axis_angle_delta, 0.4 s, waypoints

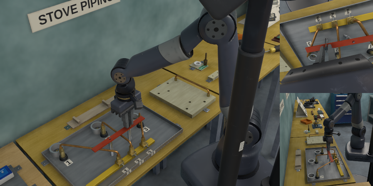R 323 293 100, 1 0 -100, -38 92 0, 14. Base. Camera -467 599 842, 74 -34 -59, -45 -89 -5

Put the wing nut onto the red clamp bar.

position: 0.0 -0.1 -0.2; rotation: 0.01 0.00 -1.00 51.1; gripper: 0.0
base: 0.0 0.0 0.0
